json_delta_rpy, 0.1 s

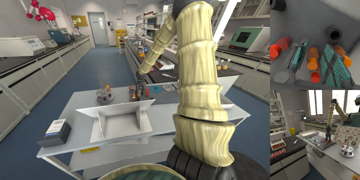R 643 -505 48, 6 -3 -100, 40 91 0, 42. Base. Head -37 36. Camera 120 -54 608, 65 -49 -59, -60 -80 0

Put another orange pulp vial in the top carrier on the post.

{"arm": {"position": {"x": 0.7, "y": 0.2, "z": -0.6}, "grip": 0.11}}
